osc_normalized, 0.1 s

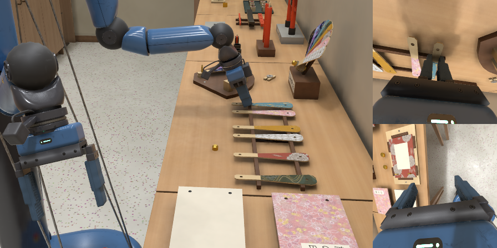R 355 -473 992, 31 -29 -91, -93 -30 -22, 94. L 543 313 849, 39 7 -92, -17 99 0, 17. Base. Camera 679 -992 1435, -22 86 -46, 97 25 0

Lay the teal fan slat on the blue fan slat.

[0.000, 0.000, 0.000, 0.000, 0.000, 0.000, -1.00, -0.006, 0.012, 0.090, 0.000, 0.000, 0.007, 1.00, 0.000, 0.000, 0.000]
